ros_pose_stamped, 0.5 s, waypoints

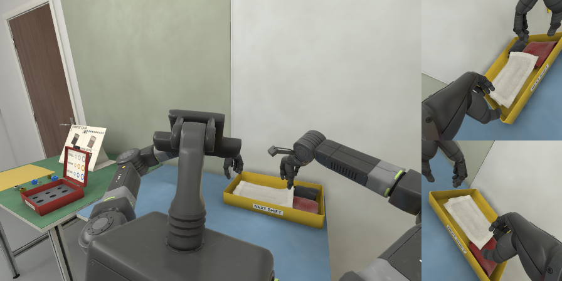R 593 -115 164, 10 4 -99, 91 40 11, 44, tips 15 17 125, 21 77 125, 4 76 126, -12 77 121, -27 79 110. L 593 100 154, 11 -5 -99, -90 41 -12, 44, tips 15 -17 124, 21 -76 126, 4 -77 125, -12 -77 122, -28 -78 109. Base. Camera -133 -176 523, 85 45 -27, 46 -89 -3
right_pose: {position: {x: 0.5927, y: -0.1153, z: 0.1636}, orientation: {x: 0.544, y: 0.837, z: 0.047, w: 0.032}}
right_gripper: {position: 0.0445}
right_thumb: {thumb_x: 0.0147, thumb_y: 0.0169, thumb_z: 0.1248}
right_index: {index_x: 0.0207, index_y: 0.0766, index_z: 0.1254}
right_middle: {middle_x: 0.0041, middle_y: 0.0762, middle_z: 0.1256}
right_ring: {ring_x: -0.0124, ring_y: 0.0768, ring_z: 0.1214}
right_little: {little_x: -0.0273, little_y: 0.0791, little_z: 0.1096}
left_pose: {position: {x: 0.5926, y: 0.0996, z: 0.1542}, orientation: {x: -0.540, y: 0.839, z: -0.048, w: 0.033}}
left_gripper: {position: 0.0444}
left_thumb: {thumb_x: 0.0151, thumb_y: -0.0170, thumb_z: 0.1243}
left_index: {index_x: 0.0208, index_y: -0.0762, index_z: 0.1256}
left_middle: {middle_x: 0.0040, middle_y: -0.0766, middle_z: 0.1250}
left_ring: {ring_x: -0.0124, ring_y: -0.0766, ring_z: 0.1217}
left_little: {little_x: -0.0278, little_y: -0.0783, little_z: 0.1094}
base: {forward: 0.0000, left: 0.0000, turn_left: 0.000}

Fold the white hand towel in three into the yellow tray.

right_pose: {position: {x: 0.5330, y: -0.1312, z: 0.1924}, orientation: {x: 0.570, y: 0.819, z: 0.056, w: 0.040}}
right_gripper: {position: 0.0441}
right_thumb: {thumb_x: 0.0150, thumb_y: 0.0174, thumb_z: 0.1245}
right_index: {index_x: 0.0208, index_y: 0.0768, index_z: 0.1262}
right_middle: {middle_x: 0.0041, middle_y: 0.0755, middle_z: 0.1255}
right_little: {little_x: -0.0273, little_y: 0.0793, little_z: 0.1096}
left_pose: {position: {x: 0.5318, y: 0.1183, z: 0.1924}, orientation: {x: -0.570, y: 0.819, z: -0.056, w: 0.039}}
left_gripper: {position: 0.0446}
left_thumb: {thumb_x: 0.0152, thumb_y: -0.0174, thumb_z: 0.1241}
left_index: {index_x: 0.0208, index_y: -0.0764, index_z: 0.1254}
left_middle: {middle_x: 0.0040, middle_y: -0.0761, middle_z: 0.1253}
left_ring: {ring_x: -0.0131, ring_y: -0.0768, ring_z: 0.1216}
left_little: {little_x: -0.0273, little_y: -0.0775, little_z: 0.1096}
base: {forward: 0.0000, left: 0.0004, turn_left: 0.000}
